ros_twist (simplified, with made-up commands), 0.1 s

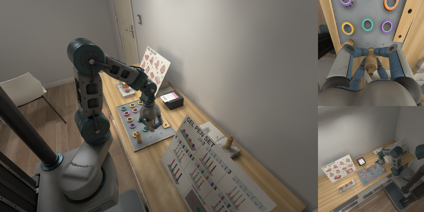R 426 179 107, 1 0 -100, 75 -67 0, 21, tips 0 -22 156, 22 0 156, 0 18 156, -18 0 155. Base. Camera 217 -404 757, 31 71 -64, 89 -44 -5

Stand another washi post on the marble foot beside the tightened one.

twist: {linear: {x: 0.208, y: -0.065, z: 0.032}, angular: {x: -0.01, y: 0.07, z: 0.86}}
gripper: {position: 0.006}
thumb: {thumb_x: 0.000, thumb_y: 0.000, thumb_z: 0.000}
index: {index_x: 0.000, index_y: 0.000, index_z: 0.000}
middle: {middle_x: 0.000, middle_y: 0.000, middle_z: 0.000}
ring: {ring_x: 0.000, ring_y: 0.000, ring_z: 0.000}
cmd_vel: {linear: {x: 0.000, y: 0.000}, angular: {z: 0.00}}
